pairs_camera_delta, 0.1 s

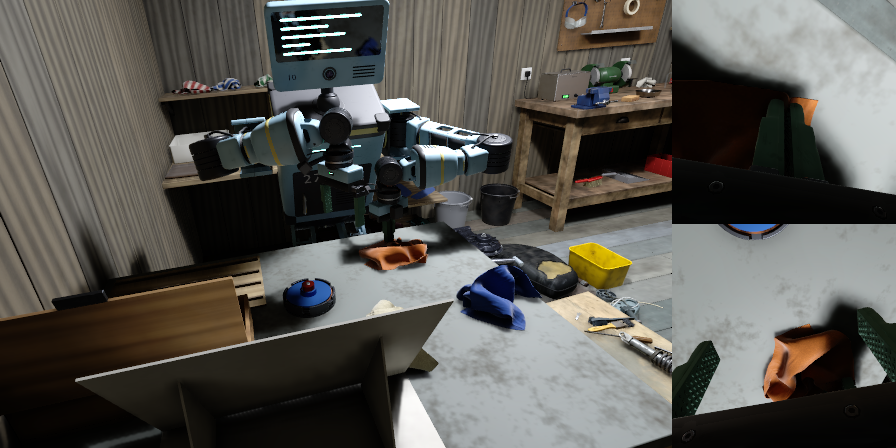R 17 -24 943, 8 91 41, -61 -28 74, 110. L 159 41 1190, 6 91 42, 83 -28 48, 3. Base. Camera 558, -7 -91 -42

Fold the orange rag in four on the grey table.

R: position x=+0 y=+0 z=+0 | L: position x=+1 y=+2 z=+2 rotation rx=-0.1 ry=+0.1 rz=-0.1 grip=-1 | base forward=+0 left=+0 turn_left=+0.0
